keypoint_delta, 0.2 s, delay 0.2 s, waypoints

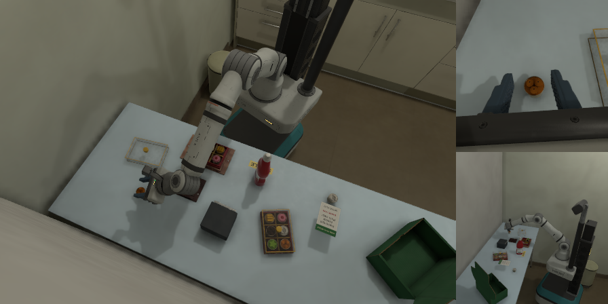R -280 851 302, -78 61 14, 17 0 98, 48. Base. Camera 1618, 2 88 47, 100 -3 0

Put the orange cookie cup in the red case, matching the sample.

R486528498500501517504501503 B500500500
